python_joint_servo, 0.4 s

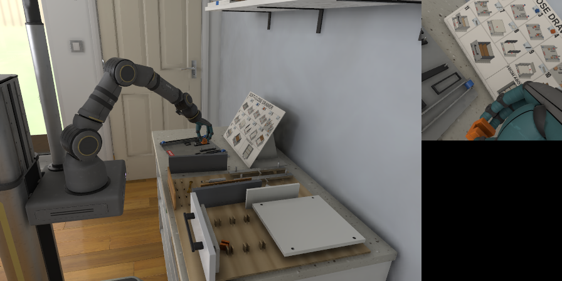R joints -33 31 1 94 -31 23 41, 523 279 126, 0 -2 -100, 96 28 -1, 16, tips 12 24 104, 20 53 105, 5 53 105. Torso joints 496. Base. Camera 269 -963 627, 21 90 -37, 98 -22 2
arm.servo_j([-0.569, 0.538, 0.016, 1.640, -0.533, 0.398, 0.719])
arm.gripper.move(0.016)
arm.move_thumb(0.012, 0.024, 0.104)
arm.move_index(0.020, 0.053, 0.105)
arm.move_middle(0.005, 0.053, 0.105)
torso.move(0.496)
base.move(0.000, 0.000, 0.000)

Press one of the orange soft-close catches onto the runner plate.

arm.servo_j([-0.789, 0.823, -0.064, 1.384, -0.649, 0.445, 1.011])
arm.gripper.move(0.002)
arm.move_thumb(0.015, 0.046, 0.096)
arm.move_index(0.018, 0.043, 0.101)
arm.move_middle(0.004, 0.042, 0.100)
